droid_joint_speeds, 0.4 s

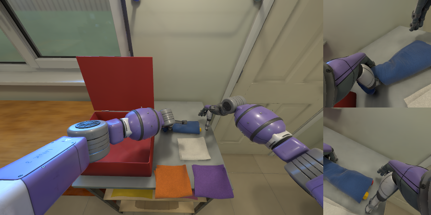R joints 49 38 -43 72 54 -55 21, 557 -240 916, -9 22 -97, 100 3 -9, 96, tips 15 -12 123, 21 106 124, 4 105 126, -12 105 122. L joints 67 5 -89 58 29 -52 75, 551 -51 865, 0 -8 -100, -100 1 0, 6, tips 15 -39 123, 21 -61 125, 4 -59 124, -12 -56 122. Torso joints 540. Base. Head 0 42. Camera 86 0 1442, 74 0 -67, 0 -100 0

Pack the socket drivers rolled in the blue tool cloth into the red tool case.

[-0.08, -0.01, -0.01, 0.18, -0.23, 0.03, 0.24, 0.00, 0.000, 0.000, 0.000, 0.000, 0.000, 0.000, 0.000, 0.000, 0.000, 0.000, 0.000, 0.000, 0.00, 0.00, 0.00, 0.00, 0.00, 0.00, 0.00, 1.00, 0.000, 0.000, 0.000, 0.000, 0.000, 0.000, 0.000, 0.000, 0.000, 0.000, 0.000, 0.000, 0.000, 0.000, 0.000, 0.000, 0.00, 0.00]
